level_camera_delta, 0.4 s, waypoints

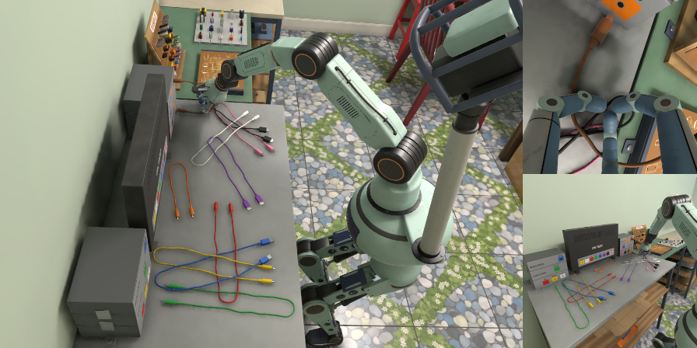R -113 1113 1382, -44 85 29, 12 -27 96, 8, tips 0 -13 133, 10 6 132, -10 6 131. Base. Camera 1123, 7 73 68, 100 -9 0

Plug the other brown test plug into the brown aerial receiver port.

R500500500500500500517t500494499i506504501m489505501
